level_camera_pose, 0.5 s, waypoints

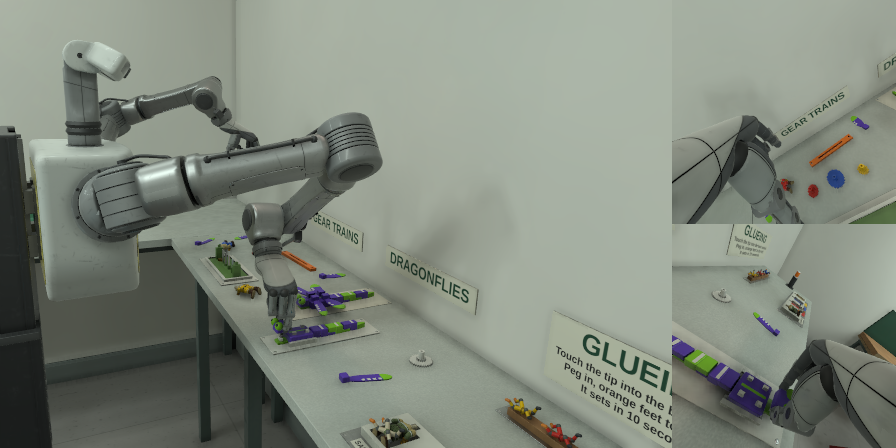R -95 494 1063, 0 100 0, 41 0 -91, 13, tips 15 29 134, 17 67 135, 7 49 67, -11 47 60. L -273 240 1626, 0 100 0, -85 0 -52, 73, tips 9 10 133, 16 -112 134, 6 -47 80, -11 -44 72. Base. Camera 545, 1 25 97, 100 -4 0
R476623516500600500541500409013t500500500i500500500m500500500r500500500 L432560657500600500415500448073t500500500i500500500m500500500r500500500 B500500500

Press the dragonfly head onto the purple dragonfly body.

R476627516500600500540500409000t501520494i503479492r500499501 L432560657500600500415500448074i500500501m500499501
